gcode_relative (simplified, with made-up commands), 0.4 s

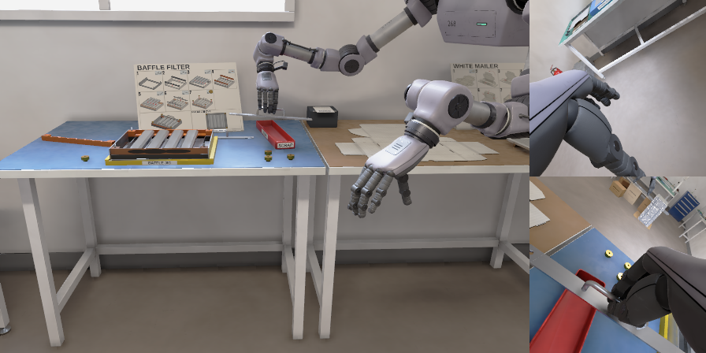R 545 -403 907, 0 0 -100, 16 99 0, 0, tips 16 43 123, 21 54 126, 5 51 125, -11 51 121, -30 55 110. L 593 425 885, 0 0 -100, -100 0 0, 96, tips 15 12 123, 26 -105 124, 5 -106 125, -16 -106 122, -40 -102 103. Base. Camera 1049 1103 1225, -28 -90 -34, -95 30 1

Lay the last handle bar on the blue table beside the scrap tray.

T1 G91 G1 X-11.9 Y-2.9 Z-5.9 A0.0 B0.0 C-6.5 S0.0
M100 (base) -0.4 0.0 0.0
